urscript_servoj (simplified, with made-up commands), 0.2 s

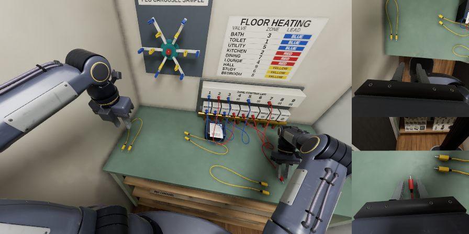R joints 22 57 -8 58 -28 90 159, 437 -468 25, -59 -7 -80, -11 99 0, 32. L joints -58 -12 -35 98 -29 91 21, 346 259 363, 15 0 -99, 0 -100 0, 32. Torso joints 510. Base. Camera 54 14 709, 72 13 -69, 18 -98 0
right: servoj([0.3862, 0.9961, -0.1455, 1.0193, -0.4965, 1.5745, 2.7684])
right: rq_move(180)
left: servoj([-1.0171, -0.2116, -0.6182, 1.7080, -0.5019, 1.5948, 0.3654])
left: rq_move(180)
set_torso([0.510])
set_base([0.000, 0.000, 0.0000])

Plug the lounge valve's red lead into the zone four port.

right: servoj([0.3894, 1.0135, -0.1480, 1.0164, -0.4944, 1.5601, 2.7716])
right: rq_move(254)
